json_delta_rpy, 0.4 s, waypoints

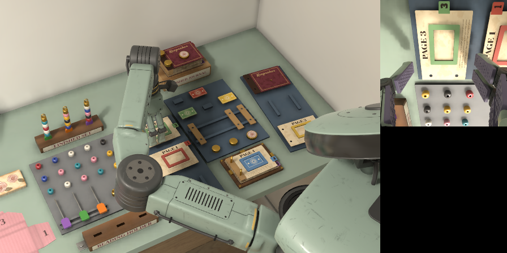R 787 -133 46, -1 0 -100, -93 37 1, 91. Base. Camera -27 692 1328, 42 -52 -74, -76 -64 2

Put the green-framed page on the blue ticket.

{"arm": {"position": {"x": -0.5, "y": -0.4, "z": -22.4}, "rotation": {"roll": 0.0, "pitch": -0.3, "yaw": 0.0}}, "base": {"forward": -0.1, "left": 0.2, "turn_left": 0.0}}
